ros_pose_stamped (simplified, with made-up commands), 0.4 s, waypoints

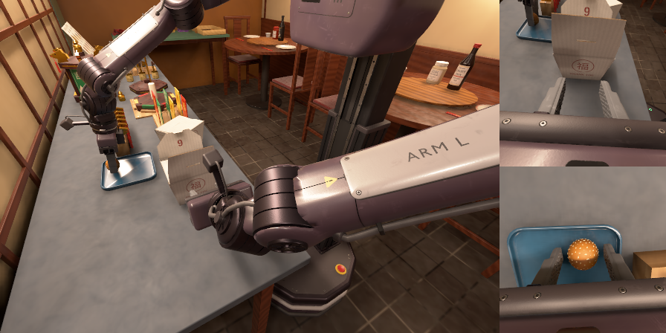R 649 -292 786, 15 0 -99, 0 -100 0, 56. L 453 84 896, 0 -88 -47, -100 0 0, 46. Base. Camera 544 431 1237, -39 -69 -61, -88 48 2
right_pose: {position: {x: 0.6488, y: -0.2920, z: 0.7865}, orientation: {x: 0.997, y: -0.001, z: 0.076, w: 0.002}}
right_gripper: {position: 0.0563}
left_pose: {position: {x: 0.4528, y: 0.0839, z: 0.8963}, orientation: {x: 0.604, y: -0.607, z: 0.365, w: 0.366}}
left_gripper: {position: 0.0463}
base: {forward: 0.0000, left: 0.0000, turn_left: 0.000}

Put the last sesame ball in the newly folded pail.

right_gripper: {position: 0.0533}
left_pose: {position: {x: 0.4527, y: 0.0841, z: 0.8959}, orientation: {x: 0.603, y: -0.611, z: 0.360, w: 0.365}}
base: {forward: -0.0004, left: 0.0002, turn_left: 0.000}
